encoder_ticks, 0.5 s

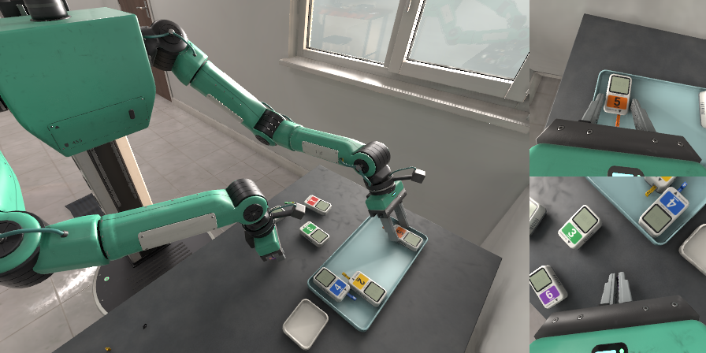R joints 68 2 -85 72 -117 67 16, 634 157 19, 19 28 -94, 81 -58 -1, 5. L joints 42 29 -19 67 -149 67 5, 808 429 28, 58 2 -82, 1 -100 -1, 51. Torso joints 633. Camera 902 -141 589, -57 53 -63, 70 72 -2
2824,2069,1078,2864,713,2812,2233,5,2520,2377,1832,2807,351,2806,2106,51,633

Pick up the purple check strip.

2837,2063,1113,2916,668,2919,2598,0,2509,2419,1854,2936,369,2923,2140,51,634
